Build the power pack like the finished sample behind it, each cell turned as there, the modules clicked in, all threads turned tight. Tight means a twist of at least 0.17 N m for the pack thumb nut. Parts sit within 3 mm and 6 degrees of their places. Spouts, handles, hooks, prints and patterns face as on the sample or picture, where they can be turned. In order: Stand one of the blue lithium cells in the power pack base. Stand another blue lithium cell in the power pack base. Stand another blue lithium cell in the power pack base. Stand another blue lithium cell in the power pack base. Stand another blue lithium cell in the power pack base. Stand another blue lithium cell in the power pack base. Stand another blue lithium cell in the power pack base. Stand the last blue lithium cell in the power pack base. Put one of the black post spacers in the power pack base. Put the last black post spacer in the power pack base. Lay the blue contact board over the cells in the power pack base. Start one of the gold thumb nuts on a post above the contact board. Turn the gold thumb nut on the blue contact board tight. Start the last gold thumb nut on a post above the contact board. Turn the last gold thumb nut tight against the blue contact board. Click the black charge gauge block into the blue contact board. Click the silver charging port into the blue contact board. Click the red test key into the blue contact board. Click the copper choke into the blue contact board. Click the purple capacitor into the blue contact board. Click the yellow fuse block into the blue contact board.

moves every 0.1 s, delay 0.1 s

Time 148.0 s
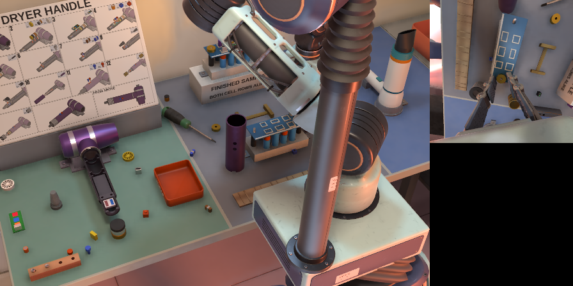C543 R558759549500600498422501563030e502647497

R500500500500456501500e510487501
R500500499500447501500
R500500500500445500500
R500500500500446500500
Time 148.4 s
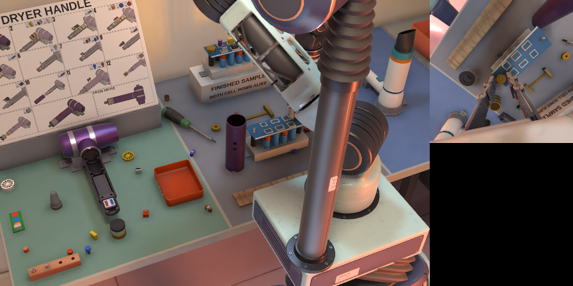C543 R557759549499600498400499503030e506642498

R500500500501445501500e516483500
R500500500501445501500
R500500499500445500500
R500500500500446500500
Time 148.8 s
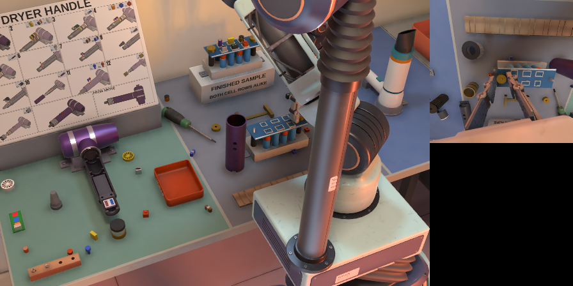C543 R558759549499600498430498429030e513634498

R500500500500445501500
R500499500500445501500e520486501
R500499500500445500500
R500500500500445500500
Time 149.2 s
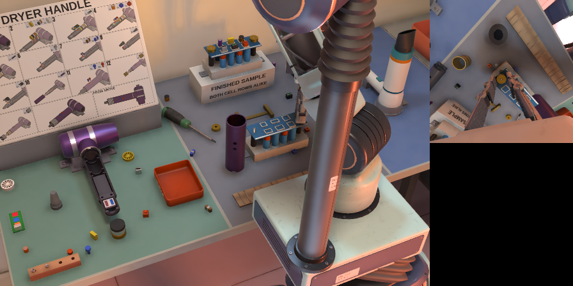C543 R558759549499600498506498400030e522627498

R500500500500446501500
R500500500500445501500
R500500500500446501500
R500500500500447501500e518493501
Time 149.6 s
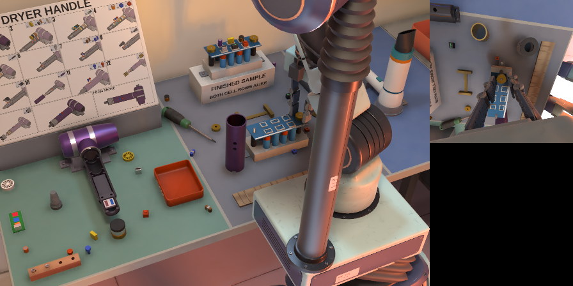C543 R558759549500600498578499437030e532622499

R500500500501446501500
R500500500501444500500
R500499500500446500500
R499500500500453501500
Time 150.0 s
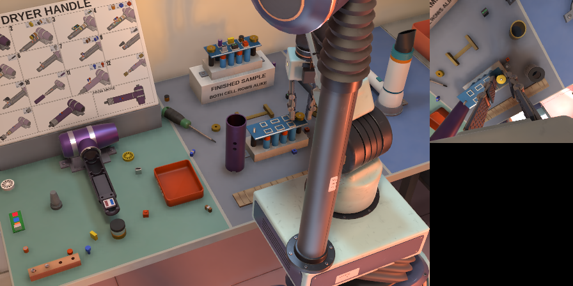C543 R558759549500600498599501514030e541619499

R500500500500462501500
R501500500500478500500
hold
hold
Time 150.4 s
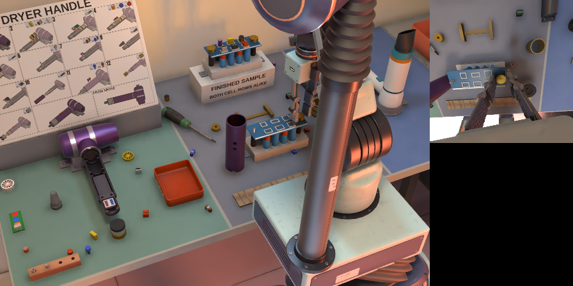C543 R558758549499600498582502557030e547617499

R500500499500500500500
hold
R500500500500500500470
hold
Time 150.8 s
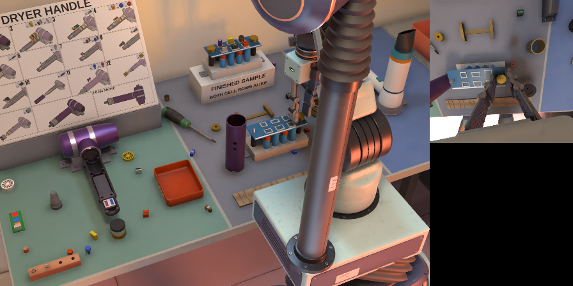C543 R558758549499600498582502557030e547617499

hold
R500500500
hold
hold
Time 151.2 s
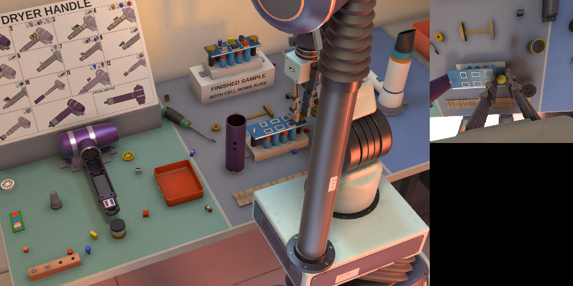C543 R557759549499600498582502557023e547617499

R500500500500504500500
R500500500500523500500e489503500
R500500500500544500500
R500500500499553499500
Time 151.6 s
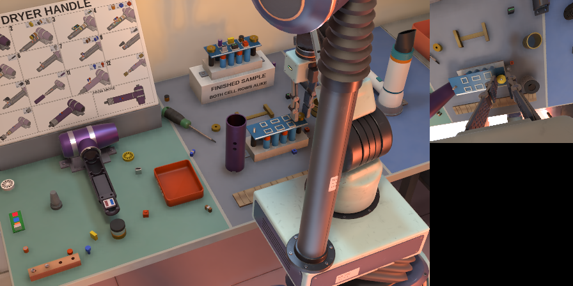C543 R557759549499600498593501536023e545618499

R500500500499555499500
R500500500500554499500
R500500500500553499500
R500500500499554499500e476510498
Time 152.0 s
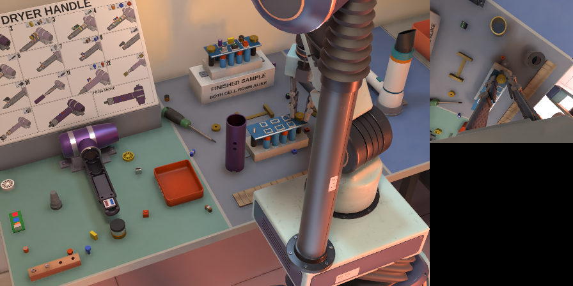C543 R558759549499600498589500455023e537620499

R500500500499554499500
R500500500499554499500
R500500500499554499500
R500500500498554498500e473516500
